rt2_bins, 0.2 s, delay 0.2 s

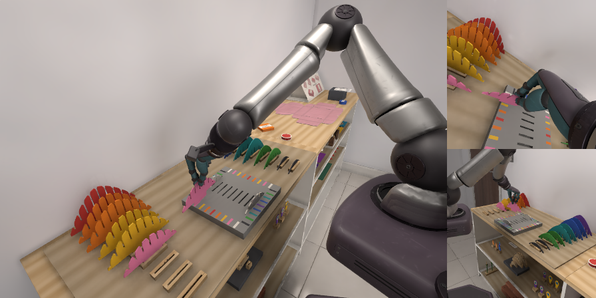R 487 254 137, 7 3 -100, 98 18 8, 0, tips 14 39 125, 24 50 125, 7 53 125, -10 42 56, -22 42 51. Base. Camera 14 503 524, 71 -52 -48, -61 -79 -5

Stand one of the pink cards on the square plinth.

0 141 105 124 128 128 125 255 128 128 128 128 128 128 128 128 128 128 128 128 128 128 128 128 128 128
